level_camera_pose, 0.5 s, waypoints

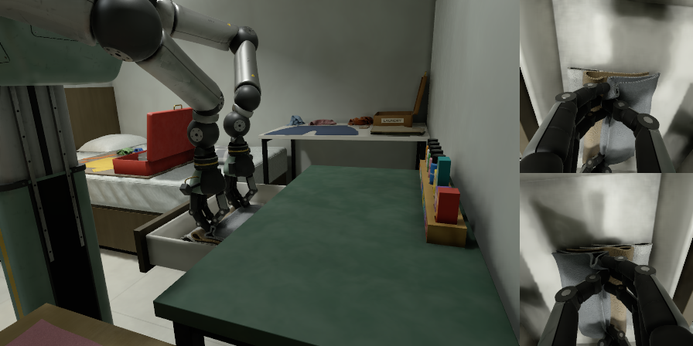R -141 332 788, 0 100 0, -92 0 39, 0, tips 0 -4 142, 23 2 144, 0 14 148, -23 2 144. L -73 332 940, -1 100 0, 92 1 -40, 2, tips 0 6 143, 23 -4 144, 0 -13 148, -23 -5 145. Base. Camera 1121, -1 25 97, 100 5 0
R465583447500600500408500539000t500500500i500500500m500500500r500500500 L482583485499600500592501460002t500500500i500500500m500500500r500500500 B500500500

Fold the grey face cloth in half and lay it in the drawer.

R463583448500600500408500539004t500492502i500509503m500497499r500509503 L480583486499600500592501460007t500507502i500492502m500501499r500493501
